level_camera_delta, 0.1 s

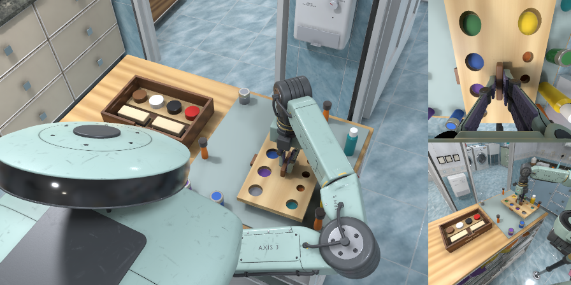R 122 919 721, 0 100 0, 91 0 -42, 12. Base. Camera 997, -6 75 66, 100 8 0

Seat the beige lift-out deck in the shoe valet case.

R471465520500486499489 B500500500
